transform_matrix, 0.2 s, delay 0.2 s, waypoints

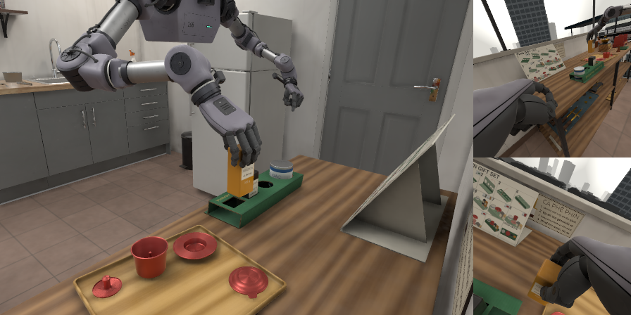R 481 -456 212, 6 23 -97, 97 -23 0, 35, tips 15 21 124, 23 71 125, 5 71 125, -13 71 121, -32 65 109. L 330 331 167, -13 -43 -89, -80 58 -16, 0, tips 33 -78 95, 26 -111 121, 5 -40 64, -11 -38 59, -27 -36 55. Base. Camera 754 -1034 435, -42 84 -34, 89 45 3
right matrix: 0.220 0.974 0.057 0.481 0.947 -0.227 0.226 -0.456 0.233 0.004 -0.972 0.212; gripper: 0.035; thumb: 0.015 0.021 0.124; index: 0.023 0.071 0.125; middle: 0.005 0.071 0.125; ring: -0.013 0.071 0.121; little: -0.032 0.065 0.109
left matrix: -0.583 -0.802 -0.130 0.330 -0.696 0.575 -0.430 0.331 0.420 -0.160 -0.893 0.167; gripper: 0.000; thumb: 0.033 -0.078 0.095; index: 0.026 -0.111 0.121; middle: 0.005 -0.040 0.064; ring: -0.011 -0.038 0.059; little: -0.027 -0.036 0.055
base: 0.000 0.000 0.000

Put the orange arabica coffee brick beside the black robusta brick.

right matrix: 0.185 0.982 0.045 0.425 0.952 -0.190 0.238 -0.379 0.243 -0.001 -0.970 0.147; gripper: 0.020; thumb: 0.017 0.041 0.119; index: 0.022 0.060 0.122; middle: 0.005 0.065 0.123; ring: -0.013 0.067 0.121
left matrix: -0.582 -0.803 -0.129 0.330 -0.696 0.575 -0.430 0.331 0.420 -0.161 -0.893 0.167; index: 0.026 -0.110 0.121; ring: -0.011 -0.038 0.058; little: -0.027 -0.036 0.056
